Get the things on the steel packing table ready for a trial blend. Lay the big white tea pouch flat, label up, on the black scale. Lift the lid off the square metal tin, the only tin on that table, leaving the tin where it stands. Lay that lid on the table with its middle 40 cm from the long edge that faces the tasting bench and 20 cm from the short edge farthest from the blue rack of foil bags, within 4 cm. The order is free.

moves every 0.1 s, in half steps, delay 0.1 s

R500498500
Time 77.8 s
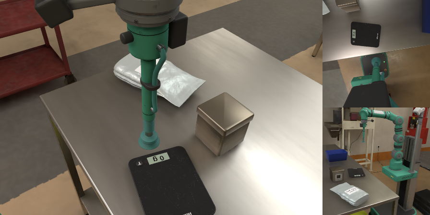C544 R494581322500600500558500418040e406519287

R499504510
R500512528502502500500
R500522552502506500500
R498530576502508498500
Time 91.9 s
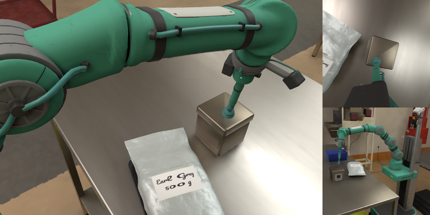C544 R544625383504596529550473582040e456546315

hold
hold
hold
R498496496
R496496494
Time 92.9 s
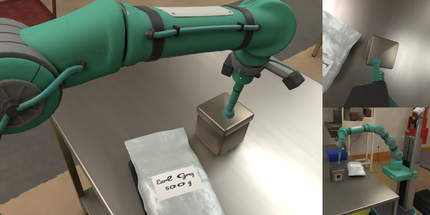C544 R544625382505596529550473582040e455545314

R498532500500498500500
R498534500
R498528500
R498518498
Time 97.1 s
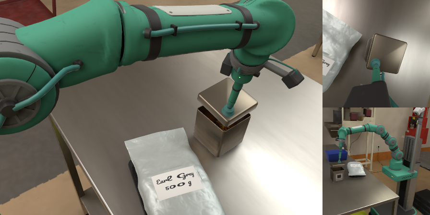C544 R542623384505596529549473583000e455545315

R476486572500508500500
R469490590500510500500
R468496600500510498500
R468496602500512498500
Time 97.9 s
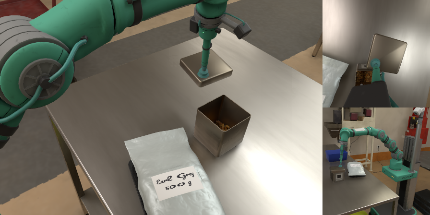C544 R529621421509597524561476575000e453558339

R474516578502510500500
R481520569502508500500
R477530564500508498500
R469548564498510498500
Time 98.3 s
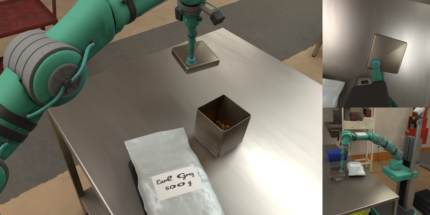C544 R522626440512597521567476570000e453570350

R469566560500512500500
R478584554500512500500
R488592545500510500500
R497596536500508498500
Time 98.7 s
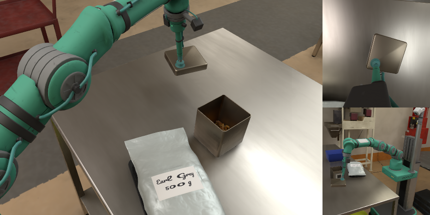C544 R516643451513597518573478564000e451582359

R504582526
R507562519
R509544511
R508532507
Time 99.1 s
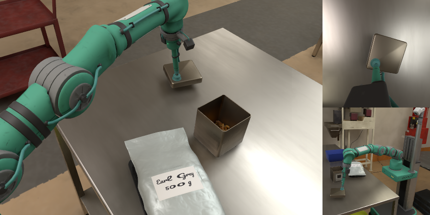C544 R516657454514597518574478563000e451590362

R506516504
hold
hold
R504508502498500500530
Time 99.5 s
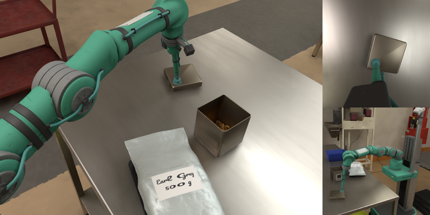C544 R516659455514597518574477563000e451591362

hold
R504508504
hold
hold
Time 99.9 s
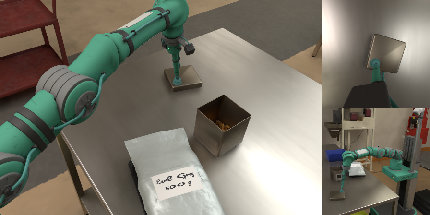C544 R517660455514597517574478563040e452594363

hold
R498498498
R496482494
R495458492
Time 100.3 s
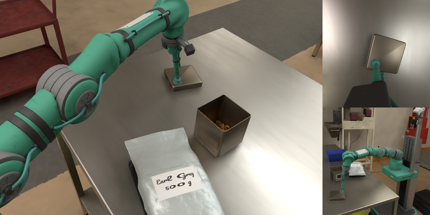C544 R517659455514597517574478563040e451592362

R491428485
R487404481
R484392475
R482396471
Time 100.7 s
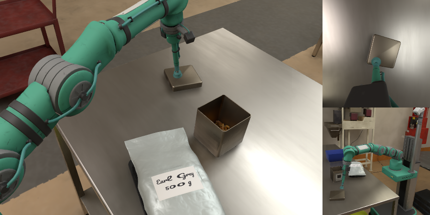C544 R515643453515597518574477563040e450582360

R480394468
R480400468
R480416470
R482436473
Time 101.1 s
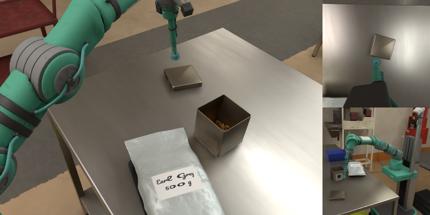C544 R511622447515597518574477563040e447572356

R480464470
R478488468
R484496475
hold
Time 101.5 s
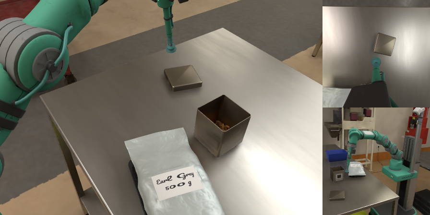C544 R507616441515597518574478563040e442559349

hold
hold
hold
hold
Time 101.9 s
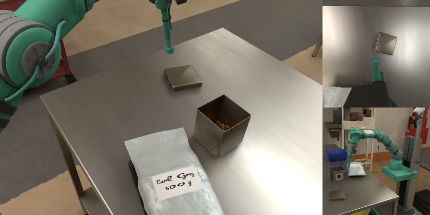C544 R507616441514597517574478563040e442559349

hold
hold
hold
hold
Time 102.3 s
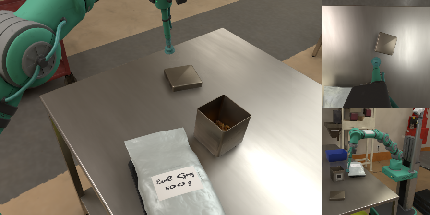C544 R507616441514597517574478563040e442559349

hold
hold
hold
hold
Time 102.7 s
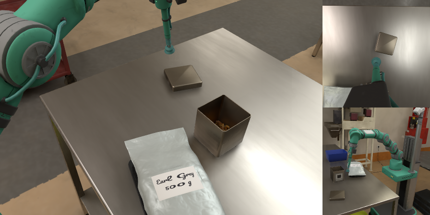C544 R507616441514597517574478563040e442559349

done
